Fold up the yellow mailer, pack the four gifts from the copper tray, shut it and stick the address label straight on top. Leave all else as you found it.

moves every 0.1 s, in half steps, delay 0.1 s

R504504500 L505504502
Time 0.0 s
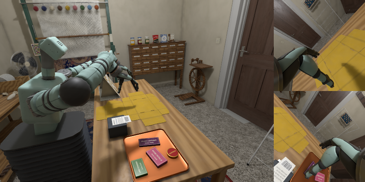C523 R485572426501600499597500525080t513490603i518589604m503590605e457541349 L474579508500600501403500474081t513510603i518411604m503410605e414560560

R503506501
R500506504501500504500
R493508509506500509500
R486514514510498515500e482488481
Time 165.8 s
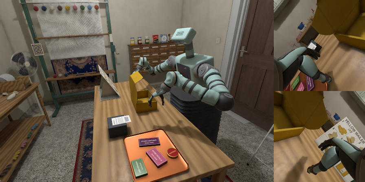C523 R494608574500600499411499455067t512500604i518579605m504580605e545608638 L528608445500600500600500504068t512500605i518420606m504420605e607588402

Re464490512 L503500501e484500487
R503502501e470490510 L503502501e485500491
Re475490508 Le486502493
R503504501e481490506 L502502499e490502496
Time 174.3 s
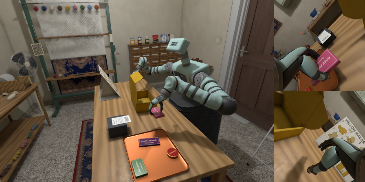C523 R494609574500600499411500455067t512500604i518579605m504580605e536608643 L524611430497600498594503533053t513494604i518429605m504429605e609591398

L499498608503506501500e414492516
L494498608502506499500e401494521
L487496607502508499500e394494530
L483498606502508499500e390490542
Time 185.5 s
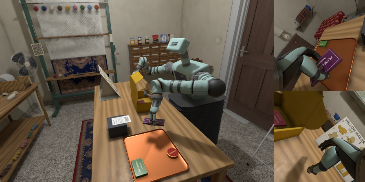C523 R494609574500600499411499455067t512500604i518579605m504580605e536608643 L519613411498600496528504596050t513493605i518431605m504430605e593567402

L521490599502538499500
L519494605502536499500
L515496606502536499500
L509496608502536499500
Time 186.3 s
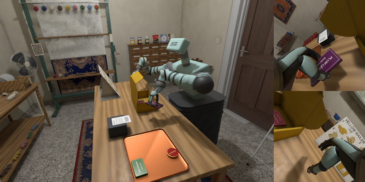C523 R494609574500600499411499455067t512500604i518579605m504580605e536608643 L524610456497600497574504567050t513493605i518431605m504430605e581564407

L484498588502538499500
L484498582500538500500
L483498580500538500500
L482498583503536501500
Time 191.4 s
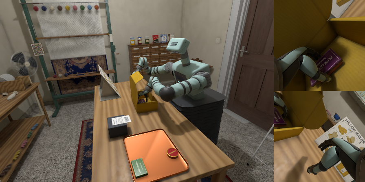C523 R494609574500600499411499455067t512500604i518579605m504580605e536608643 L506635509497600499598503521065t513500605i518422605m503422606e544590440

L509428501
L516412502
L527416482
L542432449497500499500
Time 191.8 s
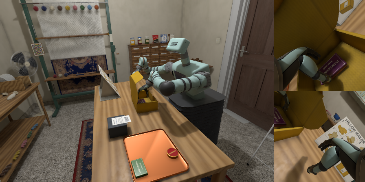C523 R494609574500600499411499455067t512500604i518579605m504580605e536608643 L508620509497600499598503521066t512500605i518422605m503422606e544578440

L545452419495500498500i500499500m500499499
L540472402495498498500e564480423
L533490396493498499500t500501500m500499500e572500417
L527500392492498497500m500499500e582504419
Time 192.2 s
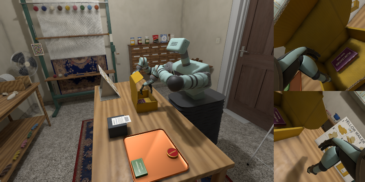C523 R494609574500600499411499455067t512500604i518579605m504580605e536608643 L516608494497600497598503521066t512500605i518421605m503421605e554569426

L522502390492498497500i500499500e588512425
L517504387493498499500e598508432
L513504389493498499500m500499500e599502445
L511504390493498499500e597504457
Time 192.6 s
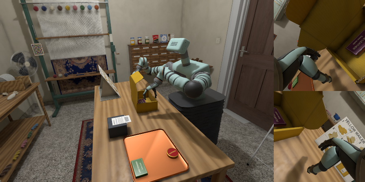C523 R494609574500600499411499455067t512500604i518579605m504580605e536608643 L520608469498600492598503522068t512501605i518421605m503421605e574572409

L507504389493498499500t500501500i500499500e596498465
L503504389495498498500
L499504390495498498500m500499500
L495506392493498499500
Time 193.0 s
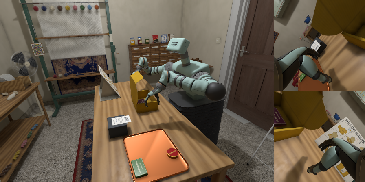C523 R494609574500600499411499455067t512500604i518579605m504580605e536608643 L521609445500599488597503523069t512502605i518420605m503420605e596571401

L491506392493498499500
L486506391493498499500
L483508393494498500500t500501500i499499500
L481508393494498500500
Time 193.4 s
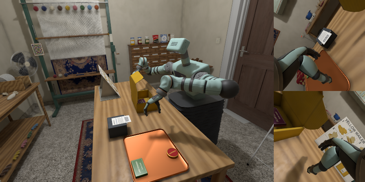C523 R494609574500600499411499455067t512500604i518579605m504580605e536608643 L518609420502599484597502524070t512502605i518419605m503419605e608568400

L477508395493500499500
L471510397493500499500
L466512399496498500500m500499500
L464512400496498500500
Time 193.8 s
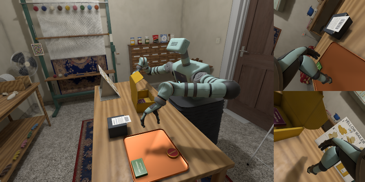C523 R494609574500600499411499455067t512500604i518579605m504580605e536608643 L513611396502598480597503524072t512503604i517418605m503419605e608570399

L460512402494498500500
L457512403494500500500
L454512407493500499500t500501500i500499500m500499500e419528513
L451512410
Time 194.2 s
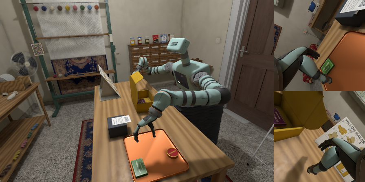C523 R494609574500600499411499455067t512500604i518579605m504580605e536608643 L503613373503597477597503525072t512503604i517418605m503418605e598578399

L463510435
L483508474
L496502500496500501500
hold
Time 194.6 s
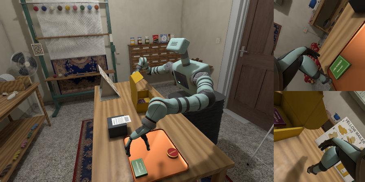C523 R493609574500600499411500455067t512500604i518579605m504580605e536608643 L496615358504597476597503526074t512504604i517417605m503418605e584582403

hold
L498530501500498500500
L497560497
L499574496500498500500
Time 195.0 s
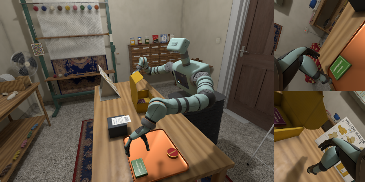C523 R494609574500600499411499455067t512500604i518579605m504580605e536608643 L495617359503597475596503526074t512504604i517417605m503418605e584583403

L500572496
L501558497
L503544501
L503536501
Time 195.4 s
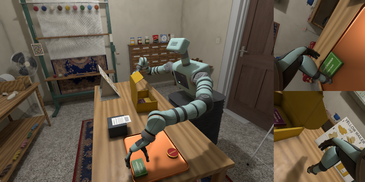C523 R494609574500600499411499455067t512500604i518579605m504580605e536608643 L495632357504597475596503527074t512504604i517417605m503418605e583589404

L503532501
L501520504
hold
hold
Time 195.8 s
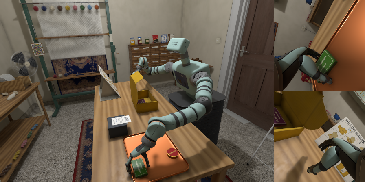C523 R494609574500600499411499455067t512500604i518579605m504580605e536608643 L495638357504597475596503527074t512504604i517417605m503417605e582592404

L503500501t501497500i500503500m500503500
Lt501495500i500505500m500505500
Lt501495500i500501500m500505500
Lt501495500m500499500
Lt500494500
L503502501t500494500
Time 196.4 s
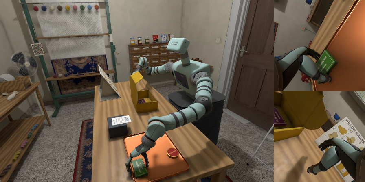C523 R494609574500600499411499455067t512500604i518579605m504580605e536608643 L495638357504597475596503527068t513499604i517418605m503419605e582592404

Lt500494500
Lt501494500
Lt501494500
Lt501494500
Lt501494500
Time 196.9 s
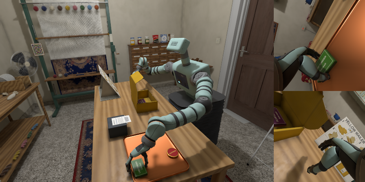C523 R494609574500600499411499455067t512500604i518579605m504580605e536608643 L495638357504597475596503527064t512494604i517418605m503418605e582592405

hold
Lt501495500
Lt501495500
hold
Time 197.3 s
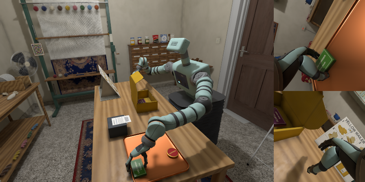C523 R494609574500600499411499455067t512500604i518579605m504580605e536608643 L495638357504597475596503527060t512490604i517418605m503418605e582592405

hold
hold
Lt500497500
hold
hold
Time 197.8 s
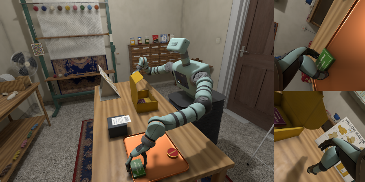C523 R494609574500600499411499455067t512500604i518579605m504580605e536608643 L495638357504597475596503527057t512488604i517418605m503418605e582592405

Lt501497500
hold
Li500504501m500502500
Lt501492499i500508501m500504500
Lt502488498i500511501m500506500
hold
Lt502488498i500510501m500505500
Li500510501
Lt501488498
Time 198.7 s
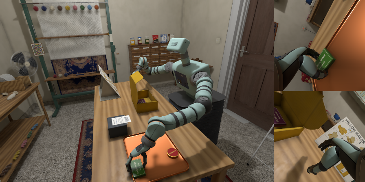C523 R494609574500600499411499455067t512500604i518579605m504580605e536608643 L495638357504597475596503527052t512485604i518420605m503421605e582592405

L503498501
L503478501
L503452503
L508432510t501487498i499510500m500504500
L516422517t501487498
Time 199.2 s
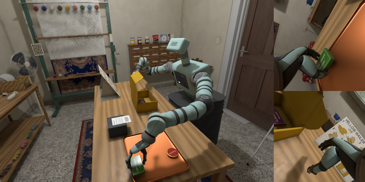C523 R494609574500600499411499455067t512500604i518579605m504580605e536608643 L495631358504597475596503527049t512484604i518422606m503423605e583590404

L528422536i499511500
L538430556500502500500
L543452575e559450487
L547476591502502499500
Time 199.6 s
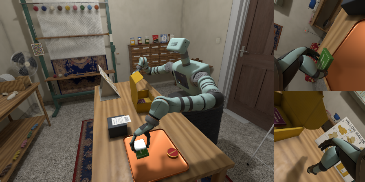C523 R494609574500600499411499455067t512500604i518579605m504580605e536608643 L501615367503596474596504526048t512484604i518422605m503424605e593581400

L546490598502502499500
L544494599
L540494600502502499500
L539496603
